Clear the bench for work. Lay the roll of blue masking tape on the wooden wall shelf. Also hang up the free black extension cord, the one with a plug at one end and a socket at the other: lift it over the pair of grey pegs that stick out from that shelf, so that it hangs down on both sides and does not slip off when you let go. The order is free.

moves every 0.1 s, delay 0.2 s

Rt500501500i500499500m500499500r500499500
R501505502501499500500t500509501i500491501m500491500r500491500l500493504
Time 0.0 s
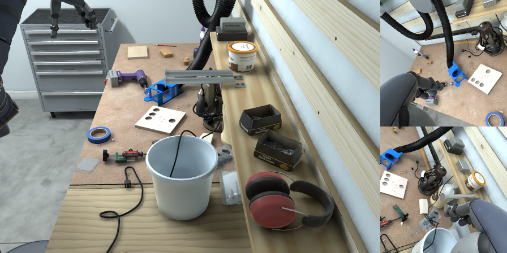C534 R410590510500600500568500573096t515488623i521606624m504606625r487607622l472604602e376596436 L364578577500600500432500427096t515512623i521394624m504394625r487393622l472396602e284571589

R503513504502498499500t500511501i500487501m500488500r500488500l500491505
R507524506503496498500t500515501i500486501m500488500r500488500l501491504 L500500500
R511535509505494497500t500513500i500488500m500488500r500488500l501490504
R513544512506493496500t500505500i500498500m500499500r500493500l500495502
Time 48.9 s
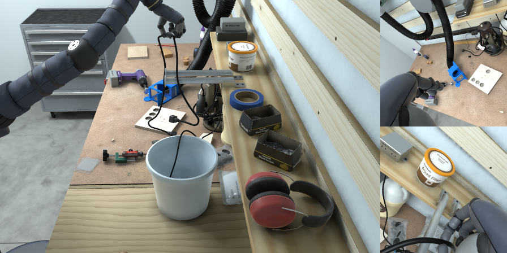C534 R483621564499600500600501498000t518536606i519553608m507545563r490543556l478542551e416610507 L363578577500600500432500427096t515512623i521394624m504394625r487393622l472396602e284571589

R512519486500509500500
R509521485500506500500
R505522484
R501522483500501500500
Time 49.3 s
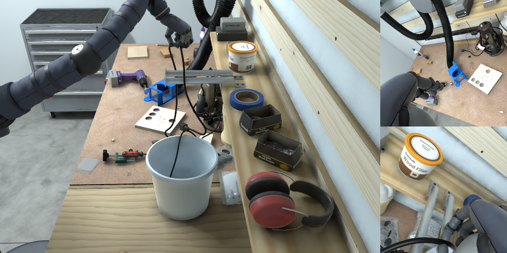C534 R488629558500600500599500484000t518536606i519553608m507545563r490543556l478542551e418614504 L364578577500600500432500427096t515512623i521394624m504394625r487393622l472396602e284571589

R500521484
R500520487e504509479
R499518491e503507483
R499516494e502507487
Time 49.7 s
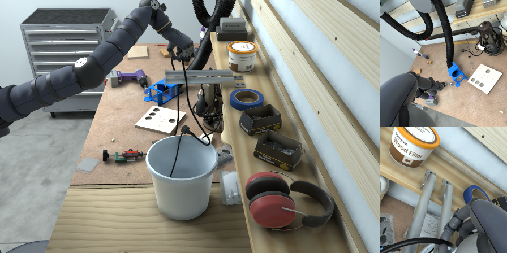C534 R489639551500600500599500483000t518536606i519553608m507545563r490543556l478542551e422619493 L364578576500600500432500427096t515512623i521394624m504394625r487393622l472396602e284571589

R499513496
R500509497
R500504499
hold
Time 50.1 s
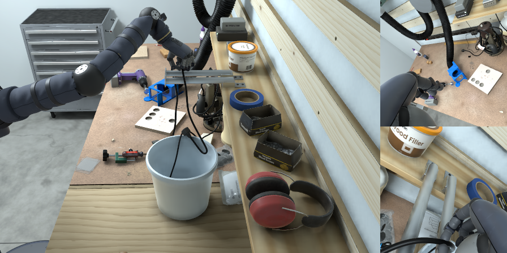C534 R489645549500600500599500484000t518536606i519553608m507545563r490543556l478542551e423622489 L364578577500600500432500427096t515512623i521394624m504394625r487393622l472396602e284571589

hold
hold
hold
hold
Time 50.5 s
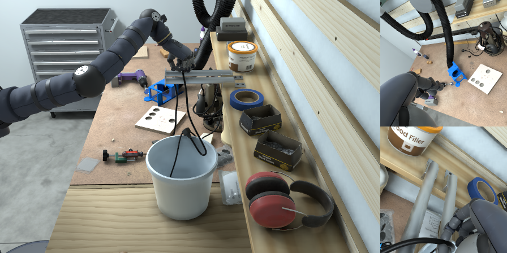C534 R489645549500600500599500484000t518536606i519553608m507545563r490543556l478542551e423622489 L364578577500600500432500427096t515512623i521394624m504394625r487393622l472396602e284571589

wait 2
R499500500t502519488i504483488
Rt502511500i501491500m500500502r500499502l500499501
Rt499487515i497517516m500500504r500499503l501497503
Rt500468518i495535517m500498508r500498508l501498507
Rt501464512i496543511m500499509r500499505
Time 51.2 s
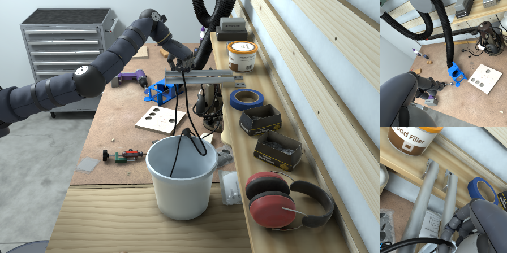C534 R489645549500600500599500484000t517535609i519553610m507545564r490542557l478541552e423622489 L364578577500600500432500427096t515512623i521394624m504394625r487393622l472396602e284571589

Rt499474504i499529503l500500505
Rt498489500i500519499m500501504r500500502l500500502
Rt498497500i500510499
Rr500500502l500500501
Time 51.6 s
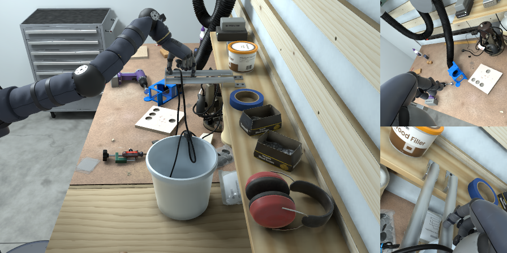C534 R489645550500600500599500484053t517500624i515593626m507543573r490541563l479539558e423622489 L363578577500600500432500427096t515512623i521394624m504394625r487393622l472396602e284571589

Rr500500502
Ri499500500
Ri500498500r500499501
Ri499497500
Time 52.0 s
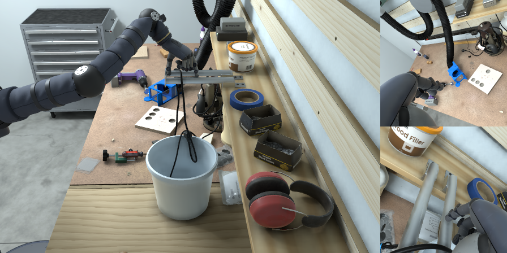C534 R489645549500600500599500484058t515499624i515600625m507544574r490541565l478539560e423622489 L363578577500600500432500427096t515512623i521394624m504394625r487393622l472396602e284571589

Ri500495500
R500500499i500494501
R500494499i500494501
R499485500i499494501
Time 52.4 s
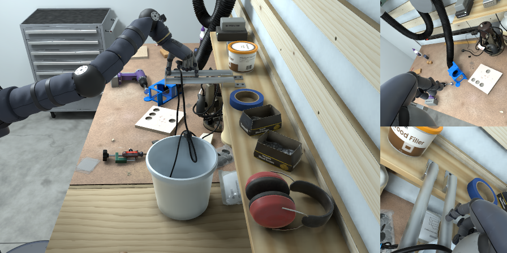C534 R489645549501600500599499484058t515499624i515599624m507544574r490540566l478539560e423622489 L363578577500600500432500427096t515512623i521394624m504394625r487393622l472396602e284571589

R496473500i500498500
R490465500500499500500
R478466498500497500500i500501500
R466471495500495500500
